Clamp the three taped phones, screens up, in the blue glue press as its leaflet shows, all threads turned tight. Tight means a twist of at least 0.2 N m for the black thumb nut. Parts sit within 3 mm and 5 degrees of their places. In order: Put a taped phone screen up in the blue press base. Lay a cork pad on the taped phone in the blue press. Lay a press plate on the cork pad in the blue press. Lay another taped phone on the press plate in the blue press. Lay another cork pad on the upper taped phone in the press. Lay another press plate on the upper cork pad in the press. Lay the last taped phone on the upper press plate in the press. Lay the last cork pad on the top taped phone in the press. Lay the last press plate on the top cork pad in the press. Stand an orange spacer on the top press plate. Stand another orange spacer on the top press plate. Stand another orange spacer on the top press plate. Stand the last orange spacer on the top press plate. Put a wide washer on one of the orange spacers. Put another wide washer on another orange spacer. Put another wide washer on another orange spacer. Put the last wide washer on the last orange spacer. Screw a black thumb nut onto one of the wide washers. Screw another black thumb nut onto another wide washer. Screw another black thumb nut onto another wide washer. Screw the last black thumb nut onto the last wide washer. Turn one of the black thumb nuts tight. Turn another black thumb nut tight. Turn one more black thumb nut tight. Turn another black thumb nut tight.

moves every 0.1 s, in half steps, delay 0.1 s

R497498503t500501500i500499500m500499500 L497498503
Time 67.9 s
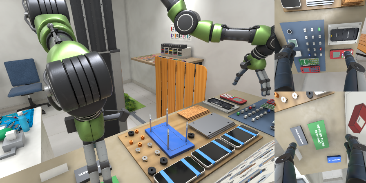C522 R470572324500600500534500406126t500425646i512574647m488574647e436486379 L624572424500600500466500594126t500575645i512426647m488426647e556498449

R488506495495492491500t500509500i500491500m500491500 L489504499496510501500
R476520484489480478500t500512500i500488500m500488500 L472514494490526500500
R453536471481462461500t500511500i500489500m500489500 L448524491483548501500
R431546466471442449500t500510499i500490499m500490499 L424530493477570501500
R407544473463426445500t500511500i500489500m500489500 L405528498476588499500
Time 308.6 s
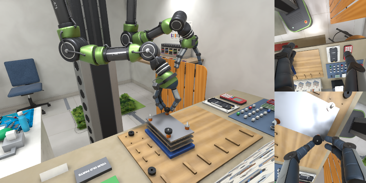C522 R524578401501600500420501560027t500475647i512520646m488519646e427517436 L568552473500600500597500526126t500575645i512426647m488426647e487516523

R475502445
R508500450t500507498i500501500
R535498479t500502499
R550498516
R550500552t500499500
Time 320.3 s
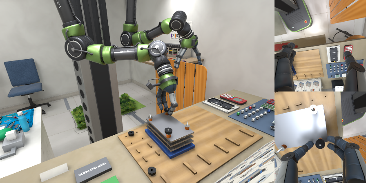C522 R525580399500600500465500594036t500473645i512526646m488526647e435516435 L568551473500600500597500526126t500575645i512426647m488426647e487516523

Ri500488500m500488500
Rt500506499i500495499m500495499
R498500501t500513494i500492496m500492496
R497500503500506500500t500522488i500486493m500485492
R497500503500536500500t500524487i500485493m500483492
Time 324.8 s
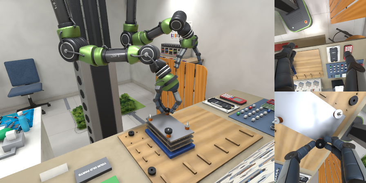C522 R525580399500600500413500550021t500480645i512518646m488518646e427517436 L568551473500600500597500526126t500575645i512426647m488426647e487516523

R494498502500550500500i500486494
R494496502500570500500t500525488i500485494m500484494
R494496502500578500500
R495496504500580500500
R495496504500580500500m500485494
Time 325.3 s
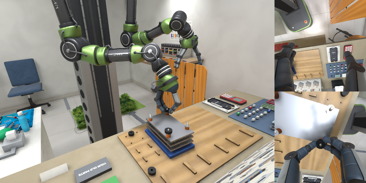C522 R525580399500600500433500574014t500483643i512514644m488514644e430517435 L568551473500600500597500526126t500575645i512426647m488426647e487516524

R495496504498566501500
R495496504498550501500
R495496504498536501500
R495496504500530500500
R495496504500528500500
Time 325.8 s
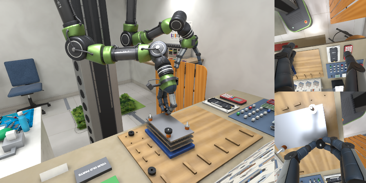C522 R525581399500600500469500595014t500483643i512514644m488514644e435516435 L568551473500600500597500526126t500575645i512426647m488426647e487516524

R495496504500528500500
R495496504500528500500
R495496504500528500500
R495496504500528500500
R497496503500528500500
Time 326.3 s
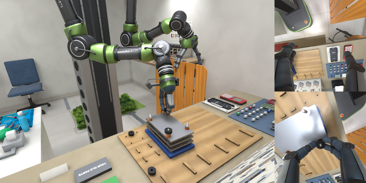C522 R525581399500600500488500599014t500483643i512514644m488514644e438515435 L568551473500600500597500526126t500575645i512426647m488426647e487516524

R497496503498528501500
R497496503498532501500
R495496504500546500500
R495496504500562500500
R497496503500574500500
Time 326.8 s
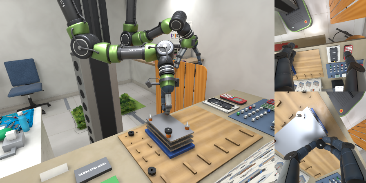C522 R525580399500600500509500600014t500483643i512514644m488515645e442514434 L567551473500600500597500526126t500575645i512426647m488426647e487516524

R497496503500580500500
R497496503500582500500
R497496503500580500500
R497496503500566503500
R497496503500548503500
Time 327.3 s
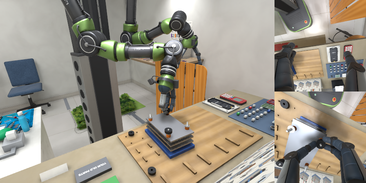C522 R524581399501600500558499582014t500483643i512514644m488515645e450511432 L567551473500600500597500526126t500575645i512426647m488426647e487516524

R497496503500536503500t500523489m500483493
R497496503500530500500
R498496501500528500500
R498496501500526500500
R498496501500520500500
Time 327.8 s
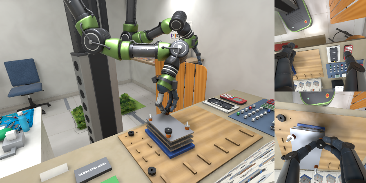C522 R524581399500600500578500562014t500483643i512515644m488515645e455509430 L568551473500600500597500526126t500575645i512426647m488426647e487516524

hold
hold
hold
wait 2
R498496501500498500500t500518493i500489496m500487495
R498496501500496500500t500506498i500496499m500495499
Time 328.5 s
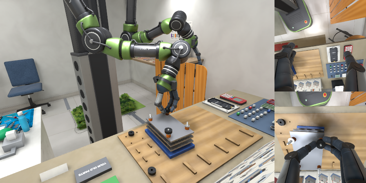C522 R524581399500600500583500556014t500483643i512515644m488515645e456509429 L567551473500600500597500526126t500575645i512426647m488426647e487516524

Rt500499500i500501500m500501500
R498496501500490500500t500498500i500502500m500502500
R498498501500454500500t500498500i500503500m500503500
R497498503500410500500t500497500i500504500m500504500
R497500503500376500500t500494501i500507501m500507501
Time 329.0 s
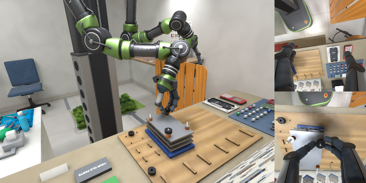C522 R525580399500600500578500562020t500480644i512517645m488517645e455509430 L568551473500600500597500526126t500575645i512426647m488426647e487516524

R494500502500362500500t500493501i500507501m500507501
R494498499497358500500t500495501
R494498499499356498500i500503501m500503501
R497498500499356498500
R497500500500356497500
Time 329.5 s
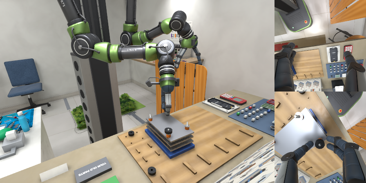C522 R525580400499600501497499600034t500473645i512525646m488525646e440515434 L567551473500600500597500526126t500575645i512426647m488426647e487516524

R497500500499362496500m500501500
R497498500499368496500
R499498498499402496500
R500498497499442496500
hold
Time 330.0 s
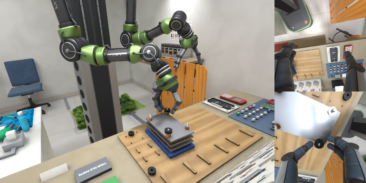C522 R524580400499600500418499557036t500473645i512526647m488526647e428517435 L567551473500600500597500526126t500575645i512426647m488426647e487516523

hold
hold
hold
R497498500500502500500t500506500i500494500m500494500
R497498500500504500500t500512500i500488500m500488500
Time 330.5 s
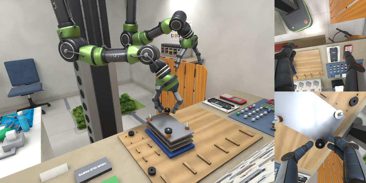C522 R525580399500600500412500548036t500473645i512526647m488526647e427517435 L567551473500600500597500526126t500575645i512426647m488426647e487516523

Rt500504500i500498500m500498500
Rt500508497i500493498m500494498
R498500501500502500500t500516493i500488495m500489495
R498498501500506500500t500525488i500480492m500480492
R497498503500526500500t500525488i500483493m500482493
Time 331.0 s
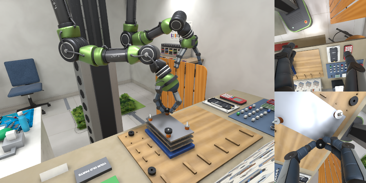C522 R525580399500600500413500550016t500482644i512514645m488517645e428517435 L568551473500600500597500526126t500575645i512426647m488426647e487516523

R495498504500550500500m500481493
R497498503500568500500t500524488
R497496503500578500500
R497496503500580500500
R498496504499580498500
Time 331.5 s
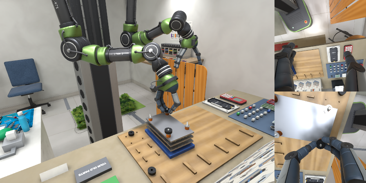C522 R525580399500600500437499578013t500483644i512512644m488515645e430517435 L567551473500600500597500526126t500575645i512426647m488426647e487516524

R498496504499566498500
R498496504497550500500
R498496504498536501500
R500496503500530500500
R500498503500528500500
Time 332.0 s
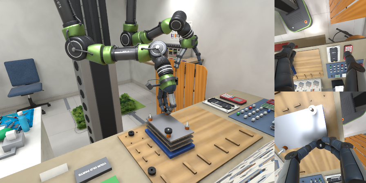C522 R524580399500600500471500596013t500483644i512512644m488516645e435516435 L567551473500600500597500526126t500575645i512426647m488426647e487516524

R500496503500528500500
R500496503500528500500
R500496503500530500500
R500496503500530500500
R500496503500528500500
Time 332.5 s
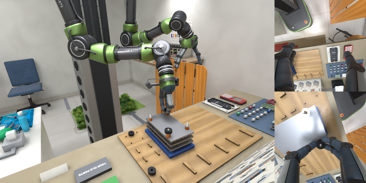C522 R524580399500600500490500599013t500483643i512512644m488516645e438515434 L567551473500600500597500526126t500575645i512426647m488426647e487516524

R500496503500528500500
R500496503500530500500
R500496503500546500500m500481492
R500496503499558498500
R500496503499558498500
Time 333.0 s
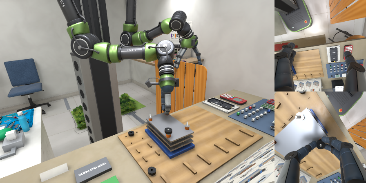C522 R524580399500600501513500599013t500483643i512512644m488516645e442514434 L567551473500600500597500526126t500575645i512426647m488426647e487516524

R500496503498548501500
R501496502500536500500
R501496502500530500500
R501496502500528500500
R501496502500532500500
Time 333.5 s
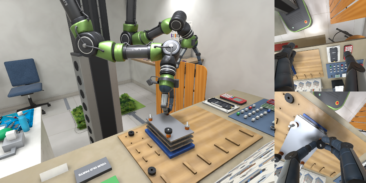C522 R524580399500600500541500591013t500483643i512512644m488516645e447513433 L567551473500600500597500526126t500575645i512426647m488426647e487516524

R501496502500546500500
R501496502500562500500
R500496500500574500500
R500496500500576500500
R500496500498558501500
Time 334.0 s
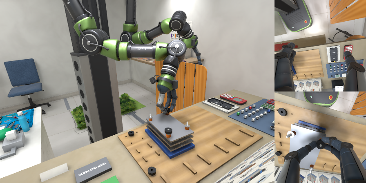C522 R524580399500600500571500571013t500484643i512512644m488516645e453511431 L567551473500600500597500526126t500575645i512426647m488426647e487516524

hold
R500498500500486500500t500523489i500489495m500478490
hold
hold
hold
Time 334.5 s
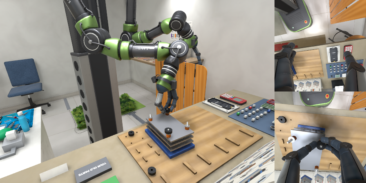C522 R524580400500600500577500564012t500484643i512510644m488517646e455510430 L567551473500600500597500526126t500575645i512426647m488426647e487516524

hold
R505498496499496498500t500513495i500495498m500487495
R508496494499494498500t500501500i500499500m500499500
R508496494499494498500t500499500i500501500m500501500
R508496494499488498500t500498500i500502500m500502500
R506498495499454498500t500497500i500503500m500504500
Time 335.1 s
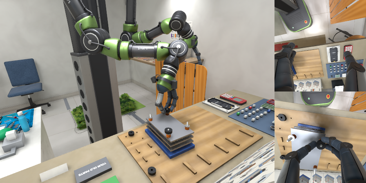C522 R524580400500600500574500567016t500482644i512511645m488518646e455510430 L567551473500600500597500526126t500575645i512426647m488426647e487516523

R506498495499412498500t500494500i500510500m500506500
R503498497499378498500t500492501i500512501
R499498498499362498500i500513501m500504500
R496498501499358498500t500497501i500508501
R494496502499358498500i500503501m500501501
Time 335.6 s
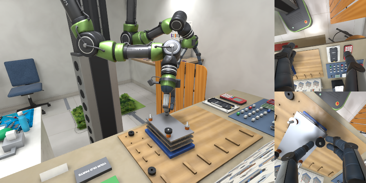C522 R526580399500600501526499597033t500474645i512524645m488524646e446513433 L568552473500600500597500526126t500575645i512426647m488426647e487516523

R496498501497358497500i500500501m500501501
R497498500497366497500
R497498497496402495500
R500496497
hold
